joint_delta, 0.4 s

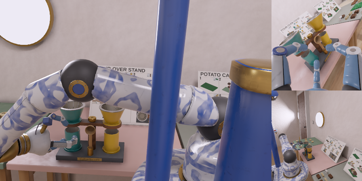R joints -96 69 -8 67 -47 105 -66, 240 424 138, 77 -61 -17, -42 -29 -86, 54, tips 0 -35 137, 31 17 137, -30 17 136. Torso joints 542. Base. Camera -491 204 537, 95 1 -30, 2 -100 5

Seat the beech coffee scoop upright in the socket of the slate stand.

done
